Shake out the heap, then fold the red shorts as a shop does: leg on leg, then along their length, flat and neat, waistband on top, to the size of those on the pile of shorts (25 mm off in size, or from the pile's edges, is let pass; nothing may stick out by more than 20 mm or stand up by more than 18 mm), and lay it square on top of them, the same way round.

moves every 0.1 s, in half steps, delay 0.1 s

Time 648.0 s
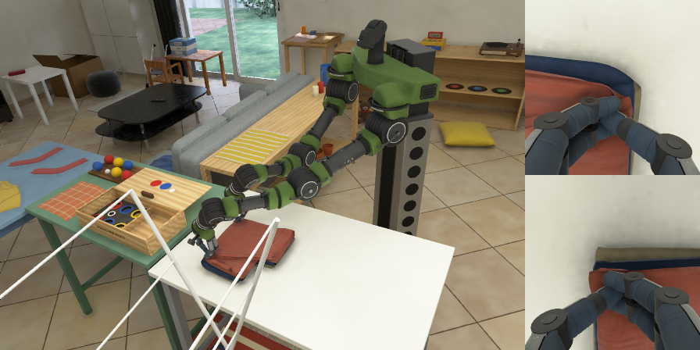C531 R451755584500600500592500461000t500501642i512500644m488500644e525716640 L425756534500600500416500554000t500497641i512499644m488499644e520699557

R501512502 L504510503
R501512502 L504512503
R501512502 L504512503
R501514502 L504514503
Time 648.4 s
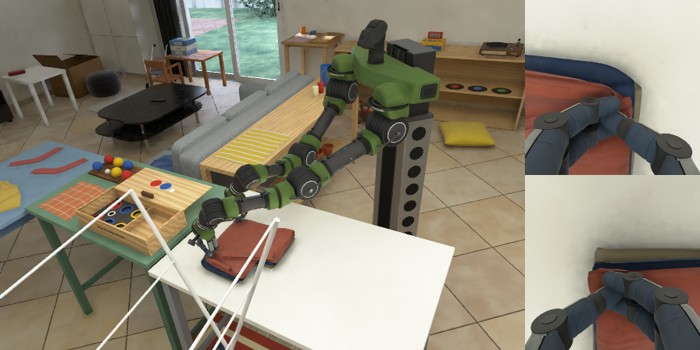C531 R451756584500600500592500461000t500501642i512500644m488500644e525716640 L425756534499600500416500554000t500497641i512499644m488499644e520698557

hold
R500514504
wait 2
R499506503 L504506503
R499500503 L504498503
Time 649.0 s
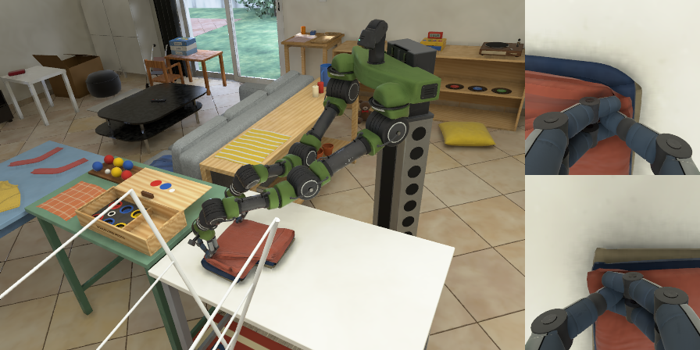C531 R451756584500600500592500461000t500501642i512499644m488499643e525716640 L425756534499600500416499554000t500497641i512499644m488499643e520698557

R499490503 L504486503
R502482504 L504476503499498498500
R502472504 L504466503
R502466504 L505460502
